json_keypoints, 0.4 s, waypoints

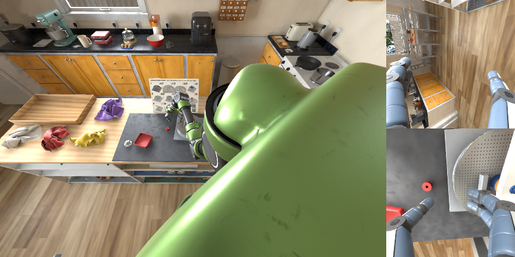R 550 -468 137, 0 -1 -100, -82 -57 1, 55, tips 0 -37 145, 12 36 147, -12 36 147. L 407 408 266, 71 41 -57, -49 -28 -82, 126, tips 0 75 145, 12 -74 147, -12 -74 147. Base. Head -54 56. Camera 75 -58 922, 33 -45 -83, -81 -59 0
{"right": {"points": [550.0, -466.6, 256.6, 580.7, -446.2, 136.3, 519.1, -489.4, 136.8], "thumb": [0.0, -36.6, 145.4], "index": [11.5, 35.8, 146.8], "middle": [-11.5, 35.6, 146.8]}, "left": {"points": [321.9, 358.3, 334.6, 371.2, 387.0, 206.3, 443.3, 428.5, 326.4], "thumb": [0.0, 75.2, 145.4], "index": [11.5, -74.1, 146.5], "middle": [-11.5, -74.1, 146.5]}, "base": [0.0, 0.0, 0.000], "head": [-0.938, 0.974]}

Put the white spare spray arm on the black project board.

{"right": {"points": [478.6, -524.4, 290.5, 507.6, -505.9, 169.5, 444.5, -547.3, 171.6], "thumb": [0.0, -36.9, 145.4], "index": [11.5, 36.4, 146.8], "middle": [-11.5, 35.8, 146.8]}, "left": {"points": [322.0, 358.2, 334.6, 371.4, 387.0, 206.3, 443.4, 428.4, 326.4]}}
